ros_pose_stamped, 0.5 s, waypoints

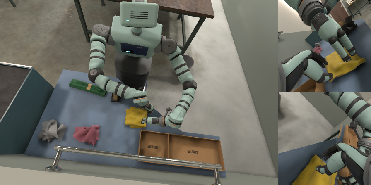R 531 138 64, -2 -20 -98, 15 97 -20, 27, tips 13 20 105, 18 59 106, 4 59 105. L 611 151 58, -4 -27 -96, -14 95 -26, 27, tips 13 -20 104, 18 -59 105, 3 -60 105. Base. Camera 810 32 875, -44 5 -90, -11 99 11
right_pose: {position: {x: 0.5306, y: 0.1381, z: 0.0636}, orientation: {x: -0.077, y: -0.992, z: 0.101, w: 0.004}}
right_gripper: {position: 0.0267}
right_thumb: {thumb_x: 0.0125, thumb_y: 0.0198, thumb_z: 0.1047}
right_index: {index_x: 0.0180, index_y: 0.0590, index_z: 0.1055}
right_middle: {middle_x: 0.0035, middle_y: 0.0593, middle_z: 0.1053}
left_pose: {position: {x: 0.6107, y: 0.1515, z: 0.0579}, orientation: {x: 0.069, y: -0.988, z: 0.134, w: 0.031}}
left_gripper: {position: 0.0272}
left_thumb: {thumb_x: 0.0129, thumb_y: -0.0197, thumb_z: 0.1040}
left_index: {index_x: 0.0180, index_y: -0.0594, index_z: 0.1049}
left_middle: {middle_x: 0.0033, middle_y: -0.0596, middle_z: 0.1051}
base: {forward: 0.0000, left: 0.0000, turn_left: 0.000}

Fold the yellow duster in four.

right_pose: {position: {x: 0.5289, y: 0.0667, z: 0.1000}, orientation: {x: -0.175, y: -0.985, z: 0.001, w: 0.002}}
right_gripper: {position: 0.0274}
right_thumb: {thumb_x: 0.0127, thumb_y: 0.0193, thumb_z: 0.1047}
right_index: {index_x: 0.0180, index_y: 0.0594, index_z: 0.1055}
right_middle: {middle_x: 0.0036, middle_y: 0.0597, middle_z: 0.1053}
left_pose: {position: {x: 0.6247, y: 0.1522, z: 0.0984}, orientation: {x: 0.171, y: -0.982, z: 0.072, w: 0.027}}
left_gripper: {position: 0.0278}
left_thumb: {thumb_x: 0.0130, thumb_y: -0.0196, thumb_z: 0.1041}
left_index: {index_x: 0.0179, index_y: -0.0597, index_z: 0.1049}
left_middle: {middle_x: 0.0034, middle_y: -0.0600, middle_z: 0.1051}
base: {forward: 0.0000, left: 0.0001, turn_left: 0.000}
